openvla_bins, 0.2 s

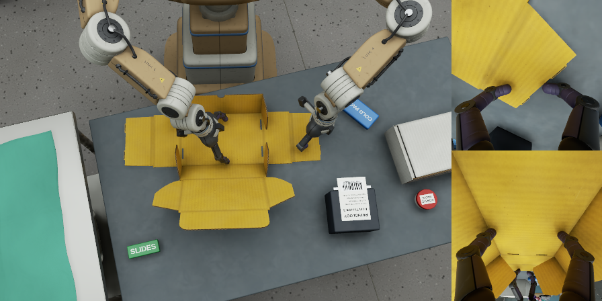R -2 -32 1307, 38 21 90, -3 -97 24, 108, tips 0 -62 147, 0 63 147. L 251 -31 1324, -3 38 93, 75 -61 27, 48, tips 0 33 130, 0 -32 131. Base. Camera 1280, 0 -24 -97

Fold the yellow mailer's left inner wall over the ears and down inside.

128 128 128 128 128 128 190 128 128 128 128 128 128 125 128 127 128 128 128 96 128 128 128 128 128 128 128 128 128
